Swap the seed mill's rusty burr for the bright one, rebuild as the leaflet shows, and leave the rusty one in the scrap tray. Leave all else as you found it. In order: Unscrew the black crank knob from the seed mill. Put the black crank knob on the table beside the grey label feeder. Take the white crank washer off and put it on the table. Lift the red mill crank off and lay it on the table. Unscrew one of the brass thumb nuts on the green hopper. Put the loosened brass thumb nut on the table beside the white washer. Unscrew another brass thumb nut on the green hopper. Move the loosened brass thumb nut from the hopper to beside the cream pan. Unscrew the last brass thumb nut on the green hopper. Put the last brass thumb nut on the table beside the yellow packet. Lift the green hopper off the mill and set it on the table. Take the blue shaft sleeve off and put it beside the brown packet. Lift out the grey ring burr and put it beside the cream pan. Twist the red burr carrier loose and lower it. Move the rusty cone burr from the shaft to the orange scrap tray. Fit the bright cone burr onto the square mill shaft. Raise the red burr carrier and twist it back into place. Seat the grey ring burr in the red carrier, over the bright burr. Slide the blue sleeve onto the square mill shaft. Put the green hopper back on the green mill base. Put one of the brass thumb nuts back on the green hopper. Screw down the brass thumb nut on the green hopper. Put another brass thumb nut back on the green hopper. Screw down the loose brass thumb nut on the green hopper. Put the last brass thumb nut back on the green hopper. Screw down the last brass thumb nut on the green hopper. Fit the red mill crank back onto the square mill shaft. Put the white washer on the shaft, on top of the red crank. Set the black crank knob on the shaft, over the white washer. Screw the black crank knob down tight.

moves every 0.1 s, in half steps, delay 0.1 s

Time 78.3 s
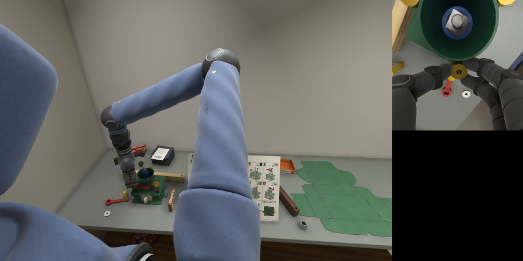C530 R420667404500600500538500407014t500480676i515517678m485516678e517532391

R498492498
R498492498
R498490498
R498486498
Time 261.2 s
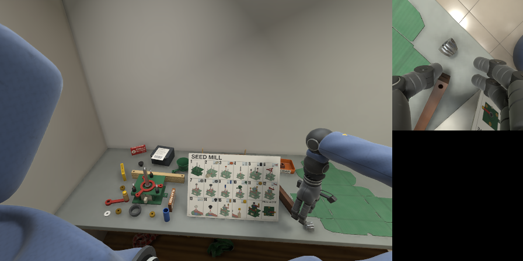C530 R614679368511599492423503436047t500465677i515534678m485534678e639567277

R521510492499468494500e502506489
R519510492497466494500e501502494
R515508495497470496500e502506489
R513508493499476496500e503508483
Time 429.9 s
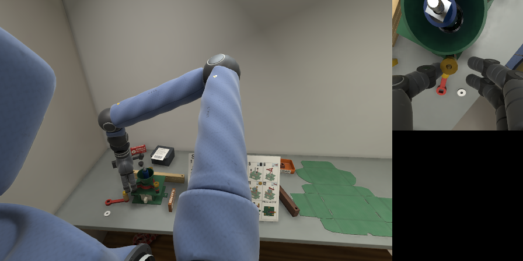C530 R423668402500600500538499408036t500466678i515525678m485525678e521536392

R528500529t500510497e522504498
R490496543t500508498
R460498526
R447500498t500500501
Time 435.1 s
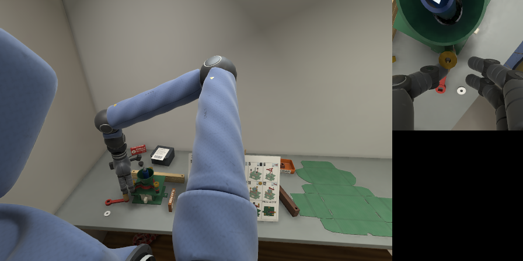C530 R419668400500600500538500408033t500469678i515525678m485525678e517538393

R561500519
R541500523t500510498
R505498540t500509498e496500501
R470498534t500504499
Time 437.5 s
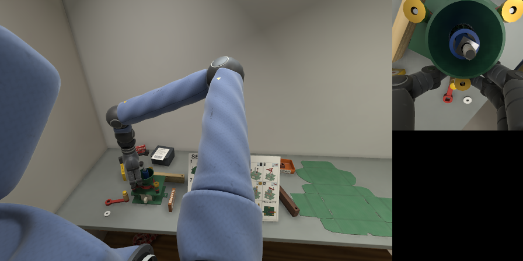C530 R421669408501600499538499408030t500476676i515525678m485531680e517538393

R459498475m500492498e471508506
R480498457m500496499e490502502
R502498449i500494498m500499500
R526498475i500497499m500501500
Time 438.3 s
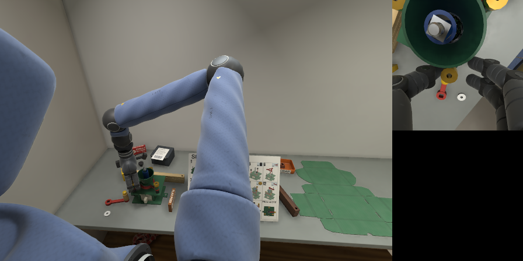C530 R426669403500600499538499408032t500470677i515525678m485525678e524538392

R489498541
R460500524
R445500498t500499500
R446498484m500495499
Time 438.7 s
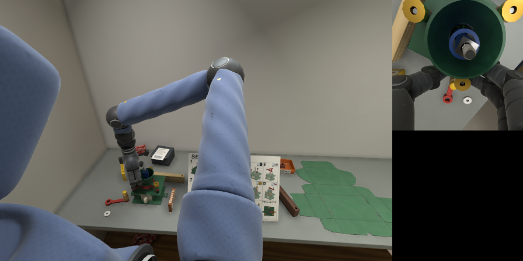C530 R421669407501600499538498408030t500475676i515525678m485531679e518539393

R459498475m500493499e468500504
R478496457e488496500
R502496449i500494498m500499500
R526498475i500498499
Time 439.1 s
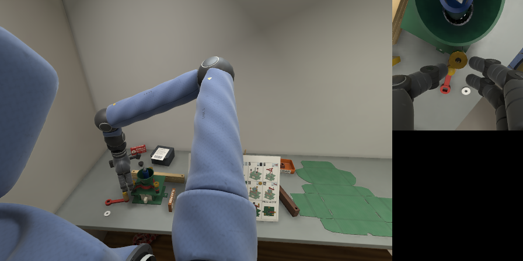C530 R417669399501600500538499407028t500474676i515525678m485524678e514538393

R542500508
R555500520
R559500520t500507499
R528498529t500510498
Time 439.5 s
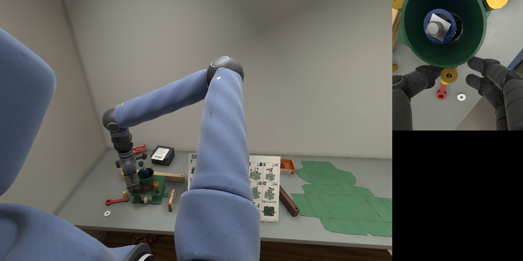C530 R426669403500600499538499408033t500469677i515525678m485524678e524538392

R490498543t500507498
R460498526t500504499e461502507
R447500498t500500501e450500507
R446498484t500498501
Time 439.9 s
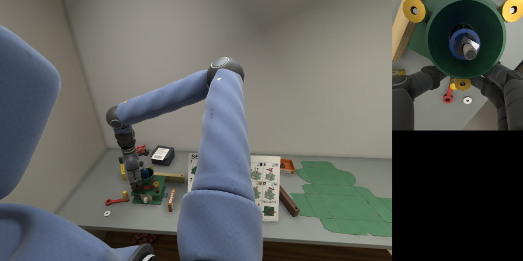C530 R421669407501600499538499408030t500476676i515525678m485531679e517538393

R459498475m500492498
R480498457m500497499
R502498449i500493499
R526498475i500497500m500501500
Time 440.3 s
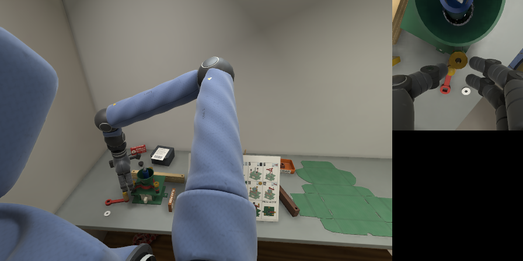C530 R417669400501600500538499407028t500474677i515525678m485524678e514539393

R542498508i500499500
R555500520
R556500516t500507498i500501500
R508498511t500510497
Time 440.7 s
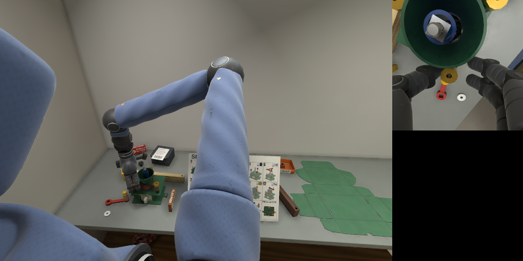C530 R426669403500600499538499408033t500469678i515524678m485525678e524538392

R459496512500498500500t500508498e463502507
R457498508500478498500t500505499e456492504
R480500502500460498500
R498498498500470500500
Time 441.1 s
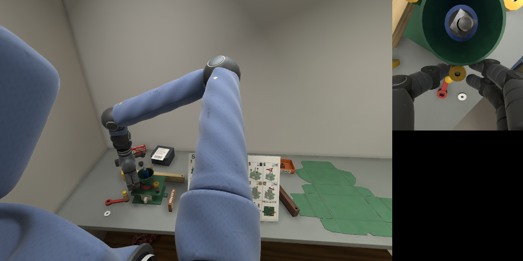C530 R420669404501600499552498415026t500476676i515525678m485525678e517537392

Rt500498500
Rt500497501
hold
hold
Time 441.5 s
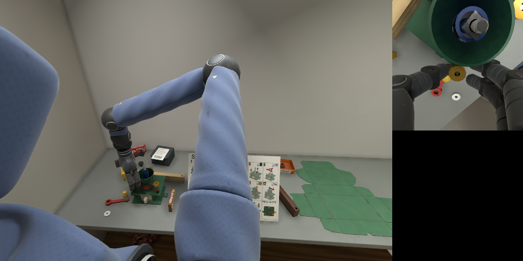C530 R421669404501600499556499417028t500474677i515525678m485525678e517537392

hold
R496498499
R496498499
hold
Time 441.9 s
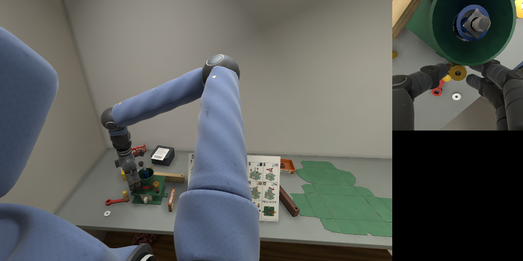C530 R421669404501600499556499417029t500474677i515525678m485525678e517537392

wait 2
R498498498500504500500
R498498498500522500500
R493498497500540500500
R475498488500530500500
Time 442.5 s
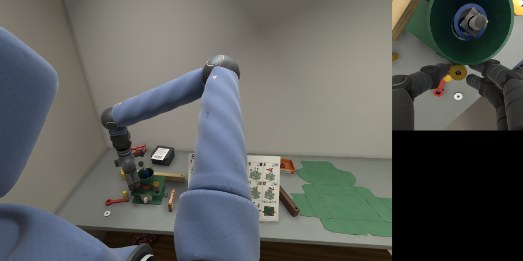C530 R420669404500600499546499411029t500474677i515525678m485525678e518538393

R461498479
R474498470
R502498469
R529496491
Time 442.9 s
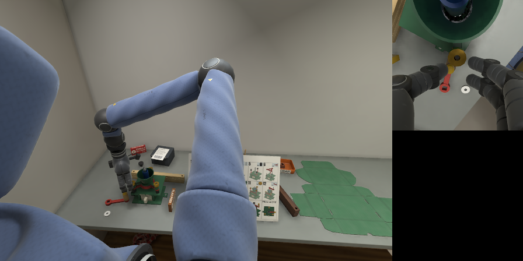C530 R415669400501600499538499407029t500474677i515525678m485525678e515539394

R541498515e537494493
R551500521
R557500520500502498500t500506498
R528498529t500509498
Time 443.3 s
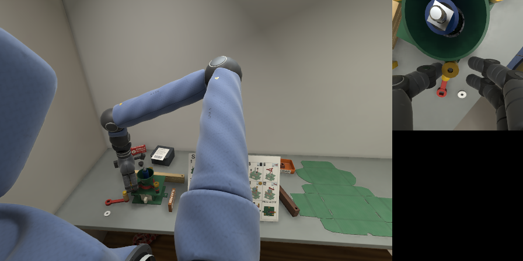C530 R424669403500600499538499408035t500468678i515525678m485525678e524538392

R490496543
R460500524t500501500
R445500498t500499500
R444498484m500493499
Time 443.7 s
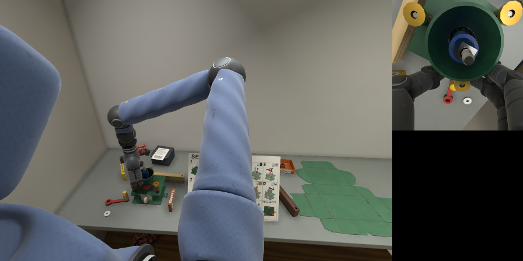C530 R422669408501600498538498407032t500475676i515526678m485533679e517539393

R457498476m500491498
R475498456i500494499m500495499
R500498447i500491498m500499500e510496498
R528498474i500496499
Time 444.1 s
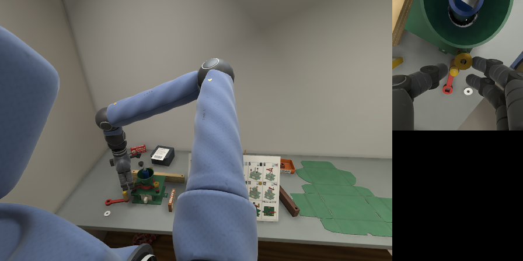C530 R416669401501600499538499407029t500474676i515526678m485524678e514539393

R542498508i500499500
R553500521i500501500m500501500
R557500520t500506499
R526498530t500509498
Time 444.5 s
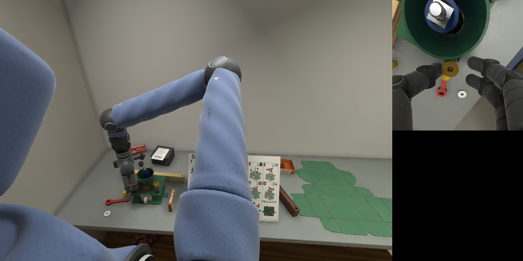C530 R424669403501600499538499408034t500468678i515525678m485525678e524538392

R494496542
R483498530t500501500
R490500510t500499500
Ri500496500
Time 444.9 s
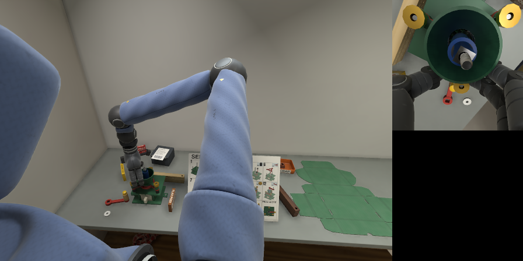C530 R425669409501600498538498407031t500475676i515529679m485529678e522539392

Ri500495499m500495499
R492498501i500494499m500494499
R473500495
R451500489i500493498m500493499
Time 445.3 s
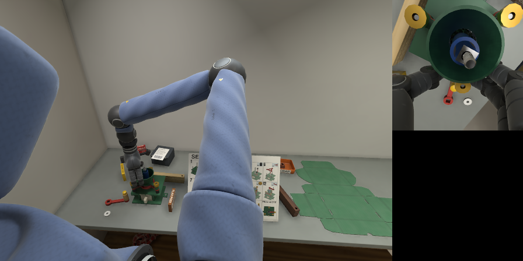C530 R425669409501600499538498407033t500474676i515528679m485530679e520539393

R442498482i500496499m500489498e454500507
R455496476i500501500m500488498
R474496458i500495499m500494499
R501498449i500491498m500501500
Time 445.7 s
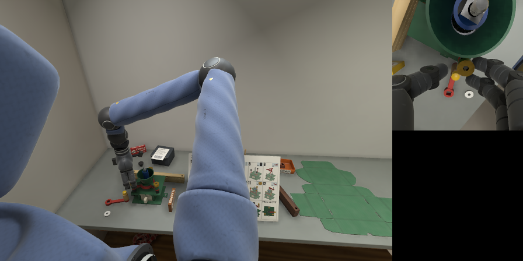C530 R416669404501600499538498407029t500474676i515529679m485522678e513539394

R528498474i500497499m500504500
R542498508
R553500521i500501500
R557500520
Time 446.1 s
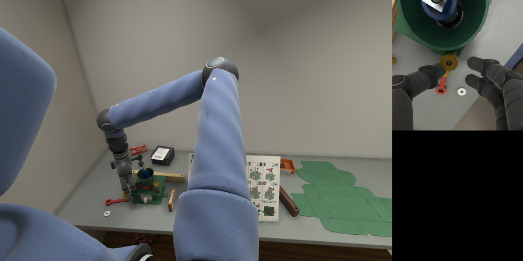C530 R421669401500600499538499408035t500467678i515524678m485524678e521539393

R526498530t500509499
R489496541t500506499e484502503
R460498524t500501500e458500506
R445500498
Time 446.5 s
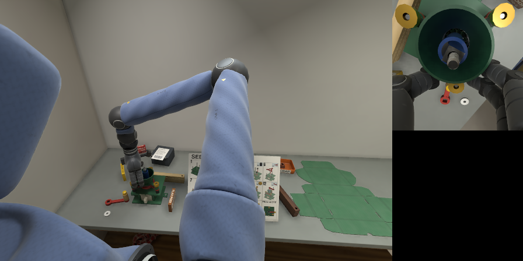C530 R425669408500600499538498407029t500475676i515526678m485528678e520539393

R444498484m500493499
R459498475t500499500m500491499
R478498457i500494499m500497500
R503498451i500492498
